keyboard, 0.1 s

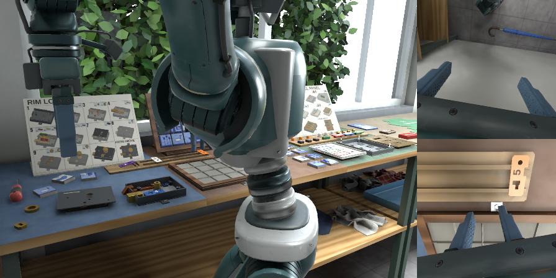R -36 391 1385, 0 100 0, 72 0 69, 38. L -217 132 507, 1 100 0, 43 0 -90, 110. Base. Camera 452, 0 25 97, 100 -2 0

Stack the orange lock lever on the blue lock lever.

R> d7 f1 w18 e4
